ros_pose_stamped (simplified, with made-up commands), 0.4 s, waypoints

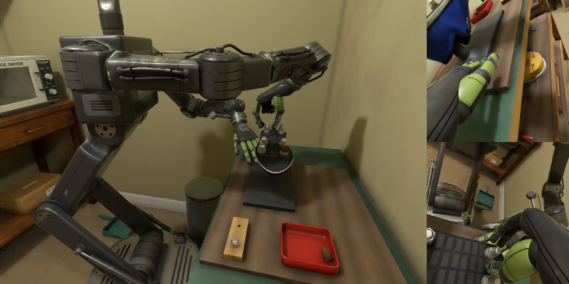R 496 -72 173, 0 1 -100, -86 50 1, 25, tips 15 27 125, 24 66 125, 7 67 126, -10 40 66, -21 39 59. L 431 38 -4, 5 -15 -99, -30 94 -16, 28, tips 56 -104 74, 27 -140 101, 5 -153 102, -18 -145 97, -40 -123 85. Base. Camera 364 -771 400, -5 92 -38, 100 5 -2
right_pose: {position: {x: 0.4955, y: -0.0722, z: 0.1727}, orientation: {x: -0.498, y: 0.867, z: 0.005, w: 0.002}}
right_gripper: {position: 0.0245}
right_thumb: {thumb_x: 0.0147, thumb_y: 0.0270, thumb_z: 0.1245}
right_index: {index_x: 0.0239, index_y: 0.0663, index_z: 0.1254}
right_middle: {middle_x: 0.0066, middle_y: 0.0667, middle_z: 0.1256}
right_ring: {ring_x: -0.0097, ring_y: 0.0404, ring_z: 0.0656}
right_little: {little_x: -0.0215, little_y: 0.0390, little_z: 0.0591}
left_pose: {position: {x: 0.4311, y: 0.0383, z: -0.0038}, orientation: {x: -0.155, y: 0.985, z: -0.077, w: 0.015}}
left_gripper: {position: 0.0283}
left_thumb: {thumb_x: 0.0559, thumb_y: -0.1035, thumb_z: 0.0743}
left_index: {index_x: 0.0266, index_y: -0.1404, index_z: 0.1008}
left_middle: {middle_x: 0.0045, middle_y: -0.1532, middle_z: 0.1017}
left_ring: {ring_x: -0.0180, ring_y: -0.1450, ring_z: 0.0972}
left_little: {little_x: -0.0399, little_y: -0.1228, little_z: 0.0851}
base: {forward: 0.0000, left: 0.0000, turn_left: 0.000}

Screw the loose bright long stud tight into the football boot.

right_pose: {position: {x: 0.4981, y: -0.0718, z: 0.1662}, orientation: {x: -0.756, y: 0.655, z: 0.002, w: -0.003}}
right_gripper: {position: 0.0244}
right_thumb: {thumb_x: 0.0148, thumb_y: 0.0270, thumb_z: 0.1245}
right_index: {index_x: 0.0238, index_y: 0.0659, index_z: 0.1257}
right_middle: {middle_x: 0.0066, middle_y: 0.0661, middle_z: 0.1257}
right_ring: {ring_x: -0.0098, ring_y: 0.0404, ring_z: 0.0658}
right_little: {little_x: -0.0212, little_y: 0.0390, little_z: 0.0592}
left_pose: {position: {x: 0.4275, y: 0.0429, z: -0.0164}, orientation: {x: -0.156, y: 0.987, z: -0.042, w: 0.001}}
left_gripper: {position: 0.0136}
left_thumb: {thumb_x: 0.0559, thumb_y: -0.1035, thumb_z: 0.0744}
left_index: {index_x: 0.0270, index_y: -0.1432, index_z: 0.0971}
left_middle: {middle_x: 0.0044, middle_y: -0.1294, middle_z: 0.1209}
left_ring: {ring_x: -0.0180, ring_y: -0.1449, ring_z: 0.0973}
left_little: {little_x: -0.0400, little_y: -0.1227, little_z: 0.0853}
